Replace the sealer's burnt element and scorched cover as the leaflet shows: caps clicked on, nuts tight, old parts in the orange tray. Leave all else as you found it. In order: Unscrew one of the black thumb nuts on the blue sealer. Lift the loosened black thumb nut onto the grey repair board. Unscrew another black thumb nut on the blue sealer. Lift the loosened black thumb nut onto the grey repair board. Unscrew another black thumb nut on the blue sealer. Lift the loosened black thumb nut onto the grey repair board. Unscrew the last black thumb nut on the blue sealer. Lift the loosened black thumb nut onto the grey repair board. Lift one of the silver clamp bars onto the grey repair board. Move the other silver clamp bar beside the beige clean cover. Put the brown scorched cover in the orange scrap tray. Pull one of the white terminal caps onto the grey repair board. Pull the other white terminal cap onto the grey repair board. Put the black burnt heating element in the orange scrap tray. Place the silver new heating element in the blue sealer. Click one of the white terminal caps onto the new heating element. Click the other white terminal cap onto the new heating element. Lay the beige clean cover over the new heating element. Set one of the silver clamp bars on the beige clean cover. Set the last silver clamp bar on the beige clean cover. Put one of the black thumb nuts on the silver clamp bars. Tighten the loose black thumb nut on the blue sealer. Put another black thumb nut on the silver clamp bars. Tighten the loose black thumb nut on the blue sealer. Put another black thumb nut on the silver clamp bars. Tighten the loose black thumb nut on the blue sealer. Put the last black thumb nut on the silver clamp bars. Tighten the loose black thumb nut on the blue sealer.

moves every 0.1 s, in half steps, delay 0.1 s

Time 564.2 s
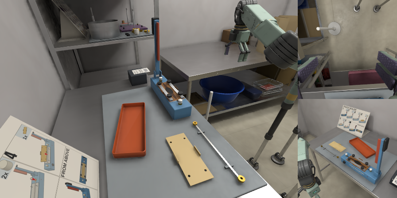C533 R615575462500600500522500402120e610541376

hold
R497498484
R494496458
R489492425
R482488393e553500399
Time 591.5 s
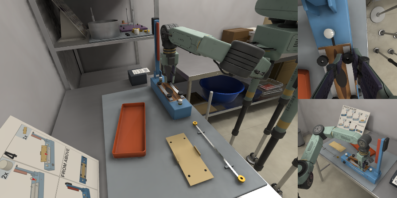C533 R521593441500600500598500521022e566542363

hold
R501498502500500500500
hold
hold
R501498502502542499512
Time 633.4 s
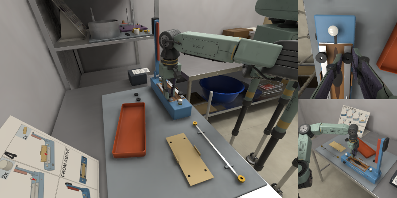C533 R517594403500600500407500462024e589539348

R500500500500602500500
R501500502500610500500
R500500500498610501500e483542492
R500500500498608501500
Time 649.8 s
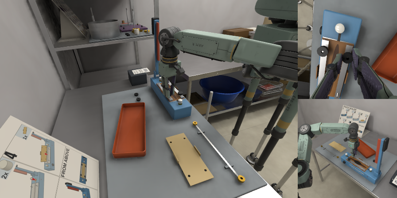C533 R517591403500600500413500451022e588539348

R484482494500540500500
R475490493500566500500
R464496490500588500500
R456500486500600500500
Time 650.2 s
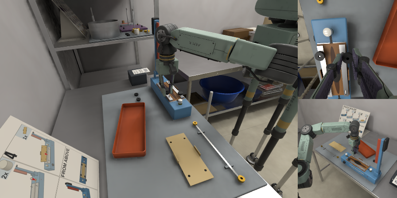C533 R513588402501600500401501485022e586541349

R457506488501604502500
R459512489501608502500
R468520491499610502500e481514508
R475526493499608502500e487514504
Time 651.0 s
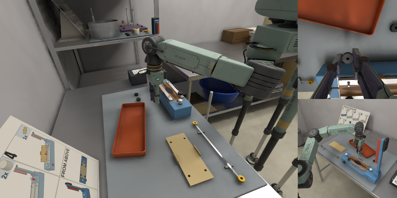C533 R500598398500600500493500600022e576553351

R495544497500604500500
R498544499500594500500
R500536500500576500500
R500528500500556500500
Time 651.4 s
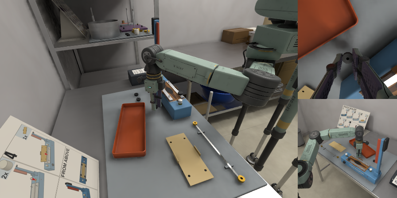C533 R500607397500600500553500585022e575559350

R500526500500534500500
R500526500500514500500
R500516500
R500506500500500500514
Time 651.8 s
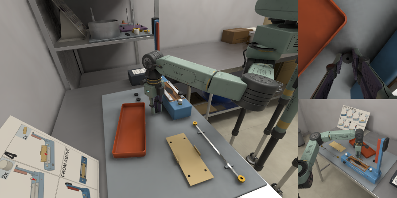C533 R500612397500600500570500571022e575563349

hold
hold
hold
hold
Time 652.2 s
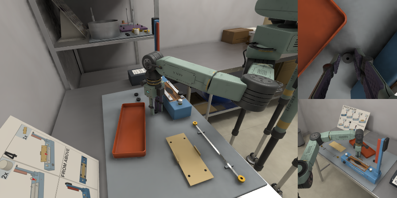C533 R500612397500600500570500571037e575563349

hold
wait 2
R500482500500512500500
R500464500500528500500
R502448501500556500500
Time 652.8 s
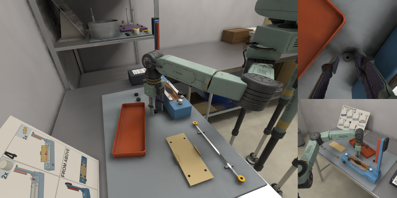C533 R500610397500600500574500567037e575562349

R504442501500580500500e507458504
R509440502502596499500e509456504
R511440503500602500500e512446507
R517446508500604500500e512460505
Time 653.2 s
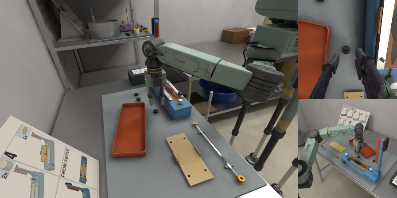C533 R501598398500600500599500514037e576555350

R523452508500604500500e508484500
R529460508500602500500e516478497
R534466511499604498500e520476496
R544472514499602498500e518494491
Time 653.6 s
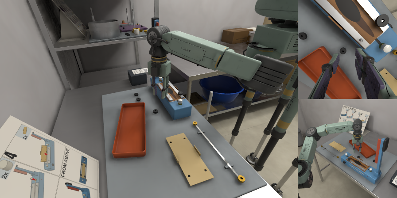C533 R507588399499600500581500441037e579549350

R551482517501602498500e526490488
R557492517502602499500e531492485
R564498521500602500500e535494484
R564502521500600500500e531498485
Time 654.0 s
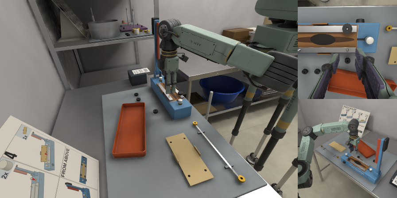C533 R518584403499600500519500402037e584546348

R559504518499594498500e521512486
R546506514499576498500e509526487
R532510511501560498500e502526491
R517514508501538498500e496522495
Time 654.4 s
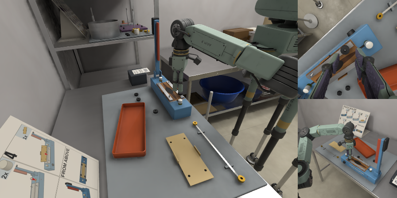C533 R529586407499600500457499410037e589549344

R507516502499518498500
R502512499500506500500
R500504500500502500500
hold
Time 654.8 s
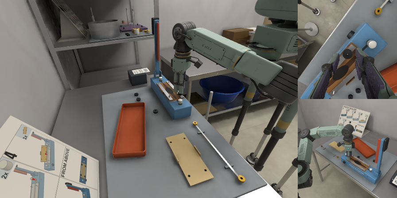C533 R531588407500600500445500416037e589552343

hold
R500512500
R501522498
R501526498
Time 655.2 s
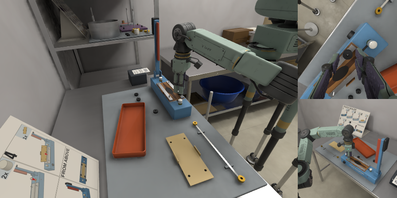C533 R531590407500600500445500416037e589554343

R500522500
R500514500
hold
hold
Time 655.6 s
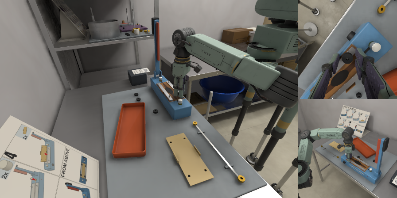C533 R531594407500600500445500416037e589555342

R500500500500500500464
hold
hold
hold
hold
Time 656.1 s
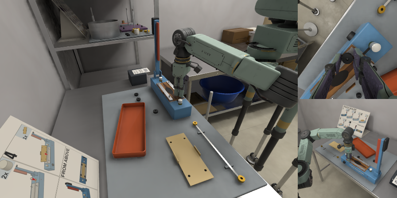C533 R531594407500600500445500416024e589555342

hold
hold
hold
hold
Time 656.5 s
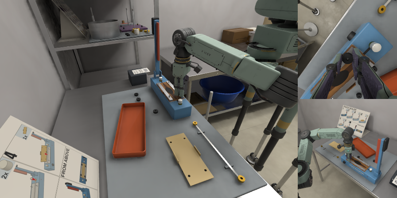C533 R531594407500600500445500416023e589555342

hold
R498500499500456500500
R498500499500410500500
R498500499500390500500
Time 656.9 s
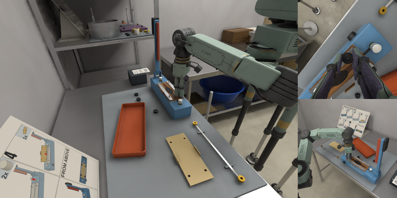C533 R531594407500600500455500411022e590554342

R499500498500388500500e523448508
R499500498500390500500
R499500498500390500500
R499500498500388500500e507482504
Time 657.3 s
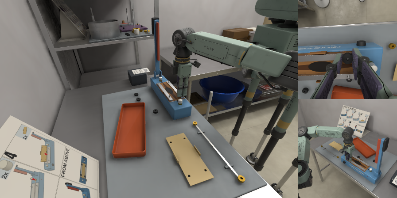C533 R531594407500600500542500409022e595542344

R499500498500386500500e502494501
R500500500500390500500e500500500
R500500500500388500500e496504501
R500502500500390500500e500500500
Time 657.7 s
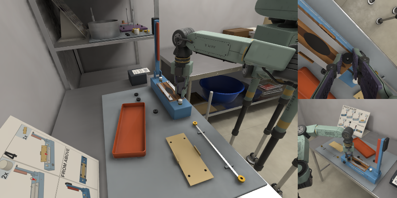C533 R531594407500600500592500460022e595541344

R500502500499392498500e499496502
R500502500499392498500e501496502
R502502499500390500500e498506499
R500502500500388500500e501496502
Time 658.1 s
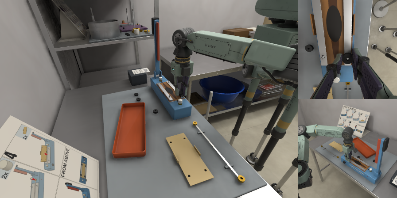C533 R531594407500600500593500538022e595541344

R500502500500392500500e498500501
R501502502500390500500e500500500
R501502502500392500500e498504499
R501502502500388500500e496508499
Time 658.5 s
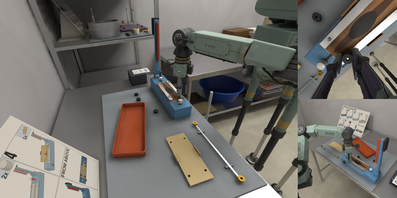C533 R531593407500600500536500593022e595541344

R501502502500392500500e500500500
R501502502500392500500e500500500
R499502502500392500500e501494502
R499502502500388500500e496506499
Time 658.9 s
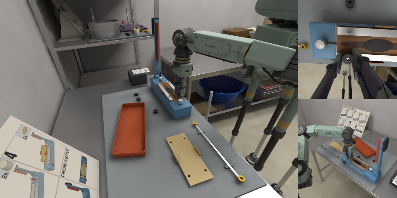C533 R531593407500600500457500590022e595542344

R499502502500390500500e501496502
R498502501500390500500e500500500
R498502501500392500500e501490504
R498502501500392500500e502492501
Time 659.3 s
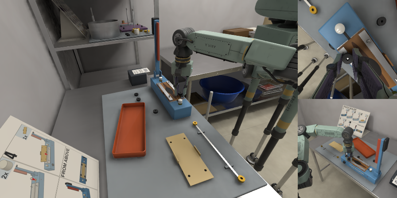C533 R531593407500600500405500530022e595541344

R498502501500406500512e501496502
R498502501500478500500
R498502501500560500500
R500500500500602500500e476550490
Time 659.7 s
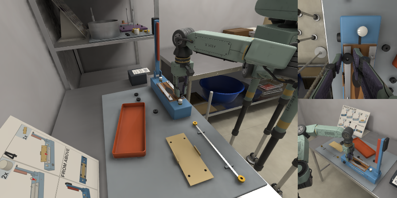C533 R531594407500600500403500477029e595541345

R500500500500608500500
R500500500500610500500e488528495
R500500500500610500500e496510499
R500500500500608500500e502498499
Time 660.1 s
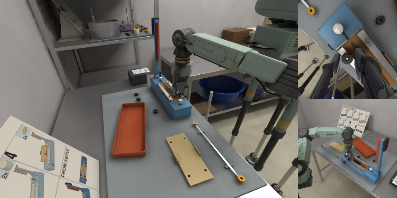C533 R531594407500600500414500551035e592550343

R500502500500608500500e498502501
R500500500500610500500e500498500
R501500502500608500500e498502501
R500500500500608500500e502498499
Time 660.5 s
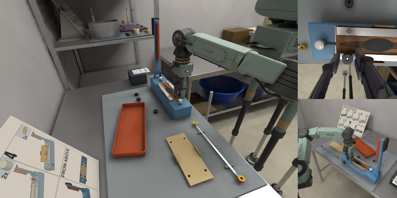C533 R531594407500600500478500597035e592550343

R500500500500610500500e498502501
R500500500500608500500e499496502
R500500500500608500500e500500500
R500500500500608500500e502498499
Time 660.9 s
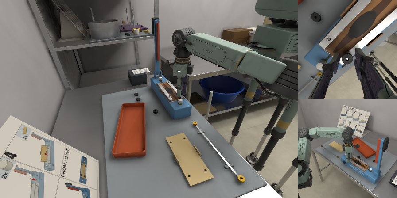C533 R531594407500600500554500584035e592550343

R500500500500610500500e498502501
R500500500500610500500e502498499
R500500500500610500500e500502500
R500500500500608500500e500500500
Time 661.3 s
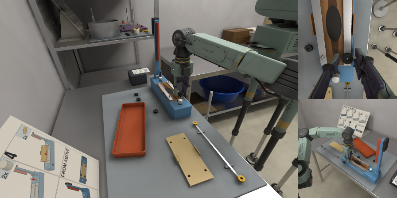C533 R531594407500600500598500519035e592550343

R500500500500610500500e498502501
R500500500500610500500e502496499
R500500500500608500500e500500500
R500500500500608500500e501496502
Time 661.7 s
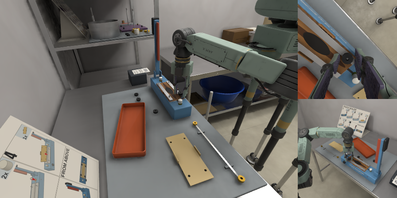C533 R531594407500600500582500443035e592550343

R500500500500600500466e502500499
R500500500500568500500
R500500500500520500500
R500500500500462500500
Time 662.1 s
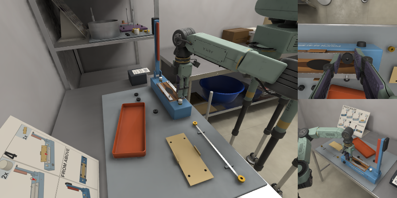C533 R531594407500600500528500404029e592550343

R499500498500414500500
R500500500499394498500e520448511
R500500500499388498500e518452511
R500500500500390500500e506480507
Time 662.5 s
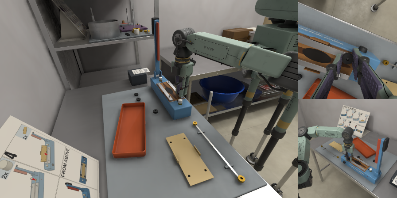C533 R531594407500600500570500428023e594544344

R500500500500392500500e499504498
R502500499500390500500e500500500
R502500499500390500500e502500499
R500500500500392500500e501496502
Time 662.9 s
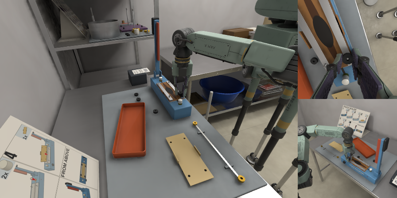C533 R531594407500600500600500501022e595542344

R500500500500392500500e498506499
R500500500500390500500e501494502
R501500502500390500500e498500501
R501500502500390500500e498500501
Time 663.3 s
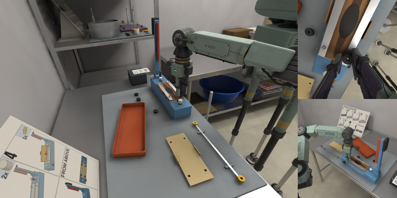C533 R531594407500600500569500572022e595541344

R501500502500390500500e498504501
R501500502500390500500e499494504
R501500502500392500500e497498503
R501500502500390500500e496504499
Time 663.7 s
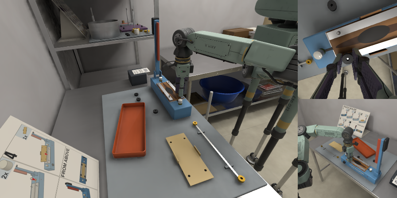C533 R531594407500600500495500600022e596541344

R499500502500392500500e498500501
R499500502500392500500e499498502
R498500501500390500500e501496502
R498500501500390500500e498504499
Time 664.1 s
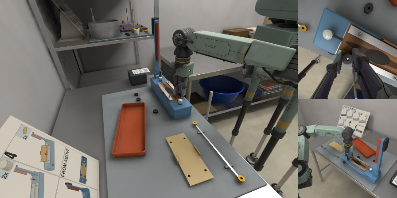C533 R531594407500600500425500566022e595541344

R498500501500392500500e501494502
R498500501500390500500e506480507
R498500501500396500500e503490503
R498502501500436500500
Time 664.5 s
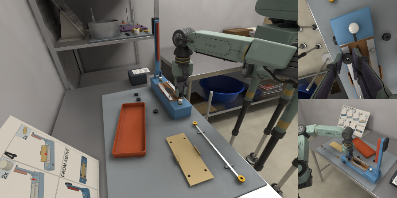C533 R531594407500600500400500490022e596540345

R498502501500476500500
hold
hold
R498502501500544500512
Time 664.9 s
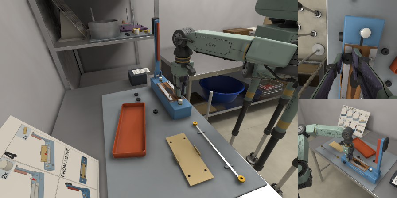C533 R531594407500600500407500462022e596539345

R498500501500590500500e482546487
R498500501500610500500
R500500500500610500500
R500500500500608500500e487526498
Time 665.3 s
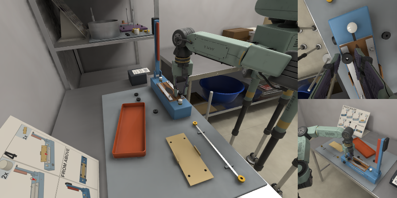C533 R531594407500600500401500514035e593546343

R500500500500608500500e496510499
R500500500500608500500e500500500
R500500500500610500500e500500500
R500500500500608500500e500498500
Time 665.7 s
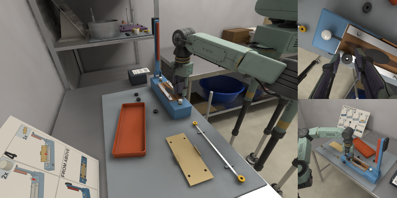C533 R531594407500600500441500581034e592550343

R500500500500608500500e500500500
R500500500500608500500e502498499
R500500500500610500500e500502500
R500500500500610500500e502498499
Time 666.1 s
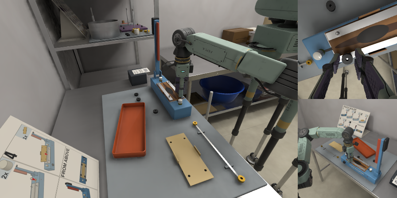C533 R531594407500600500516500599034e592550343

R500500500500610500500e500500500
R500500500500610500500e500498500
R500500500500610500500e498502501
R500500500500608500500e502498499
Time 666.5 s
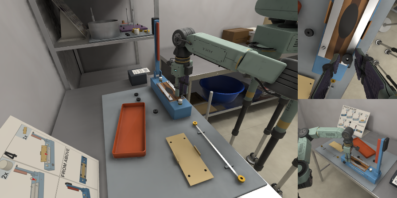C533 R531594407500600500583500556034e592550343

R500500500500608500500e500502500
R500500500500608500500e500500500
R500500500500608500500e500500500
R500498500500608500500e502496499
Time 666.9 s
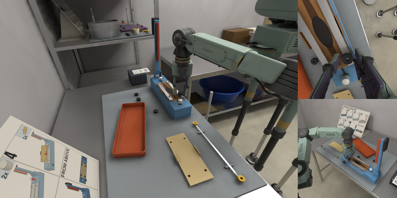C533 R531594407500600500598500479034e592550343

R500500500500610500500e500502500
R500500500500610500500e500500500
R500500500500602500466e500500500
R500498500500568500500
